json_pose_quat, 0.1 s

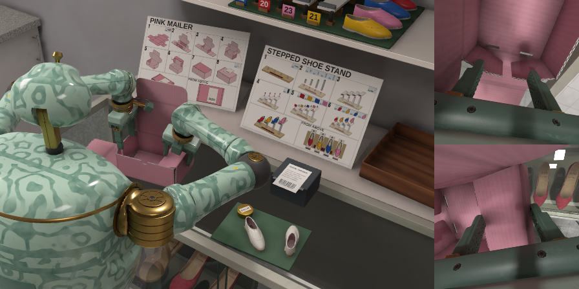R 533 -48 68, 21 29 -94, 12 -96 -27, 68. L 521 133 90, 0 0 -100, -100 -6 0, 66. Base. Camera -617 -700 1105, 73 33 -60, 42 -91 2
{"right": {"position": [0.533, -0.048, 0.068], "rotation": [0.140, -0.983, -0.047, -0.112], "gripper": 0.068}, "left": {"position": [0.521, 0.133, 0.090], "rotation": [0.002, -0.729, 0.685, -0.001], "gripper": 0.066}, "base": [0.000, 0.000, 0.000]}

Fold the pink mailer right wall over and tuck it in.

{"right": {"position": [0.536, -0.046, 0.057], "rotation": [0.072, -0.985, -0.042, -0.150], "gripper": 0.060}, "left": {"position": [0.519, 0.134, 0.078], "rotation": [0.001, -0.730, 0.684, -0.001], "gripper": 0.067}, "base": [0.000, 0.000, -0.001]}
